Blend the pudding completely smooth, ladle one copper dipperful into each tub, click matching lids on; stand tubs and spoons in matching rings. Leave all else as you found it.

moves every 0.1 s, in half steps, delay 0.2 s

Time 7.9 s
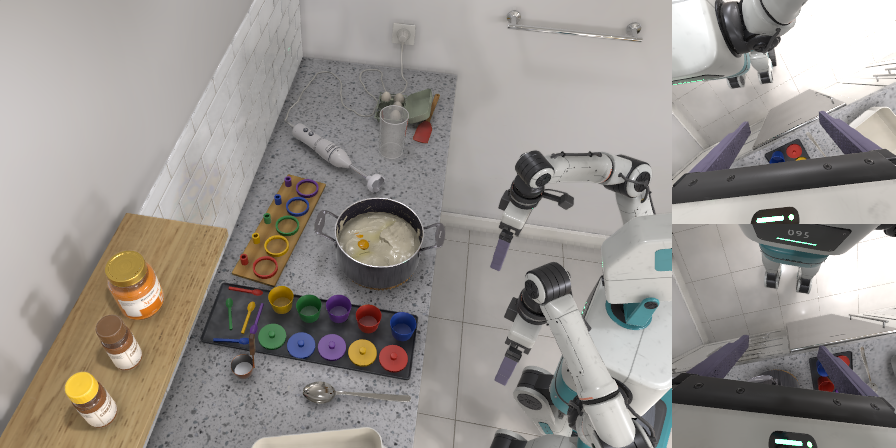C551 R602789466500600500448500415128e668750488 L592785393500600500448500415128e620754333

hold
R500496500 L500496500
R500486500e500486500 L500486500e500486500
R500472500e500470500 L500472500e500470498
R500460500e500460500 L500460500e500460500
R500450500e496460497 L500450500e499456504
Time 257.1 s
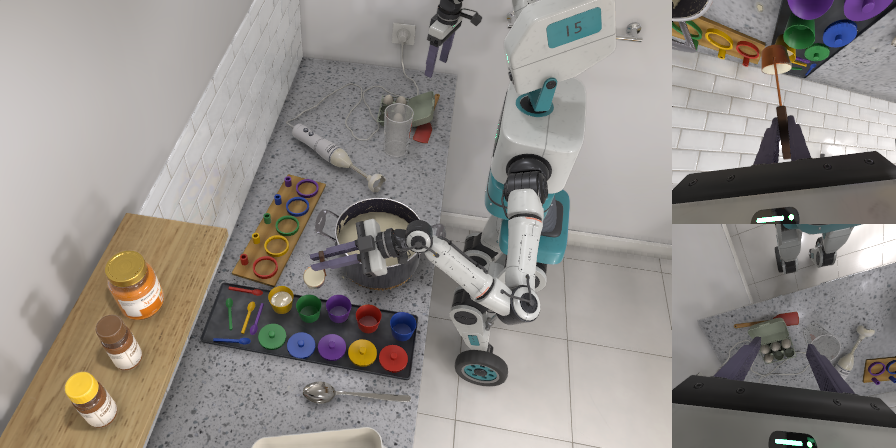C551 R578786642494600504442500418085e641736683 L484798458409541499516532407015e607806436

L485534467533490485500
L487532467533490485500
L489530468533492485500
L491530470533492487500
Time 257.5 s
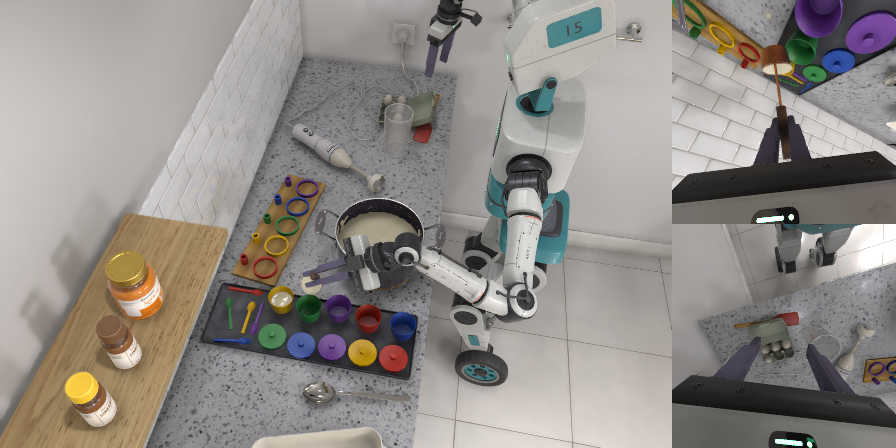C551 R578786642494600504442500418085e641737683 L480805451414551503527551418015e605804436

L493528470532490489500
L495528471533490487500
L496526473534490487500
L496528475534490489500
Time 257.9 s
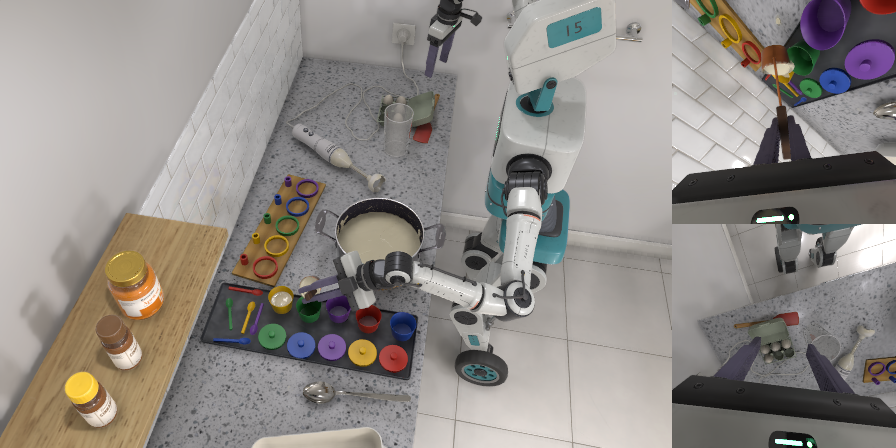C551 R578786642494600504442500418085e641737683 L478812444419557512538566435015e603802436

L498528475534490489500
L500530476534490489500e494488499
L502530478534490491500e494492499
L503530480534490491500e496494499
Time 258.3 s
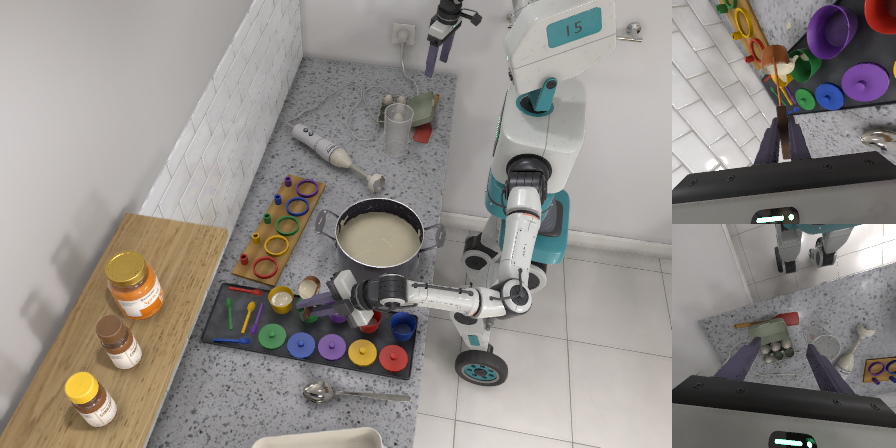C551 R578786642494600504442500418085e641737683 L478818439423560521548577458015e601800436

L503530482536490492500e494498501
L503532482535490494500
L505532485535490494500
L506532487535492494500
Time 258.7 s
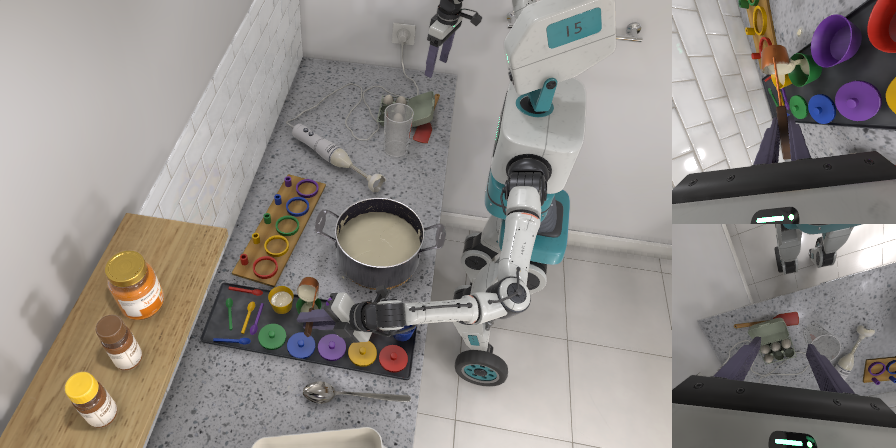C551 R578786642494600504442500418085e641737683 L478825435424557532555582483015e600799436

L506530491535492494500
L507530493535490496500
L507528493535490496500
L507526495533492495500
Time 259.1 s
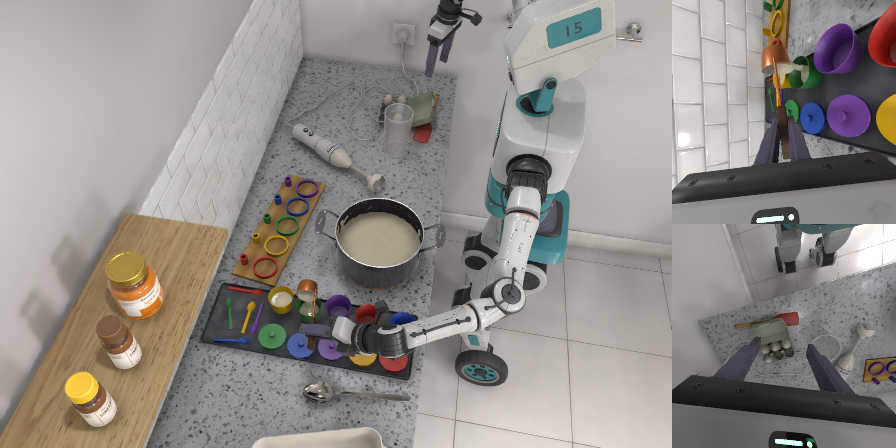C551 R578786642494600504442500418085e641737683 L480832432424551541559580509015e598803438

L507522497529492497500
L506518499520494499500
L504510499512496500500
L502504500506498499500
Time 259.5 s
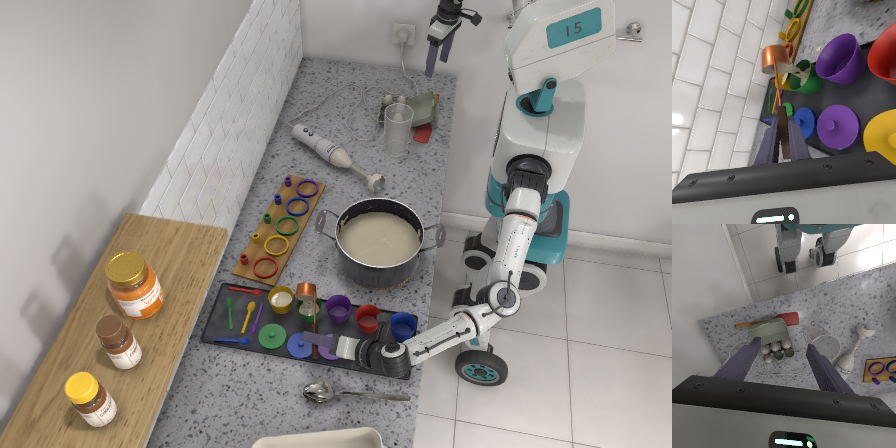C551 R578786642494600504442500418085e641737683 L481837431423543547559575529015e597808440

L500502500504500499500
hold
hold
hold
